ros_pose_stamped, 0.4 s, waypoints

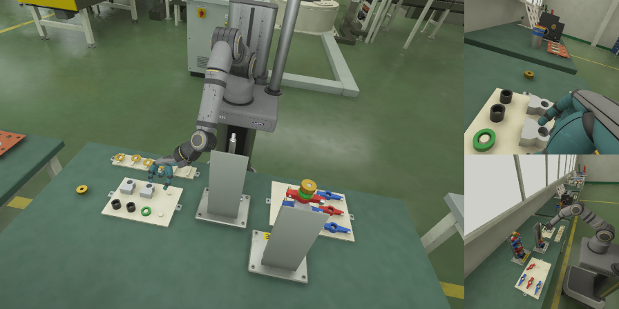R 565 -178 79, 44 -15 -88, -29 -96 2, 28, tips 13 11 105, 12 67 105, 5 36 62. Base. Camera 1080 92 721, -75 -6 -66, -17 98 10
pose: {position: {x: 0.5647, y: -0.1781, z: 0.0788}, orientation: {x: 0.961, y: -0.140, z: 0.236, w: 0.044}}
gripper: {position: 0.0281}
thumb: {thumb_x: 0.0126, thumb_y: 0.0109, thumb_z: 0.1048}
index: {index_x: 0.0124, index_y: 0.0670, index_z: 0.1053}
middle: {middle_x: 0.0052, middle_y: 0.0362, middle_z: 0.0625}
base: {forward: 0.0000, left: 0.0000, turn_left: 0.000}

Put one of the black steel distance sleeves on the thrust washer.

pose: {position: {x: 0.6071, y: -0.2336, z: 0.0633}, orientation: {x: 0.950, y: -0.201, z: 0.233, w: 0.060}}
thumb: {thumb_x: 0.0126, thumb_y: 0.0110, thumb_z: 0.1047}
index: {index_x: 0.0124, index_y: 0.0675, index_z: 0.1053}
middle: {middle_x: 0.0053, middle_y: 0.0362, middle_z: 0.0622}
